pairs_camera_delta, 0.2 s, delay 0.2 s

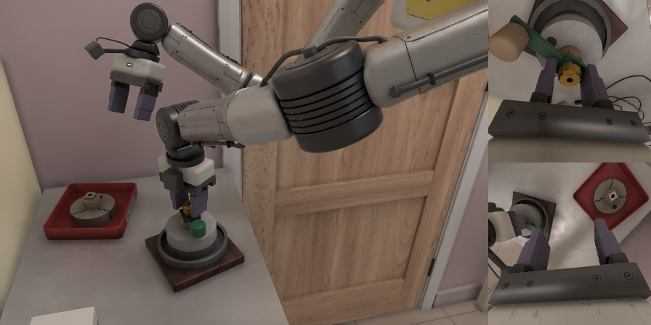R -231 -105 825, -25 96 11, -83 -27 48, 62. L -106 81 802, 0 86 51, 83 28 -48, 36. Base. Camera 611, 0 -86 -51

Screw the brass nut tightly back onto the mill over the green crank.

L: position x=+0 y=+1 z=+0 rotation rx=-0.1 ry=-45.0 rz=-26.4 | base forward=+0 left=+0 turn_left=+0.0
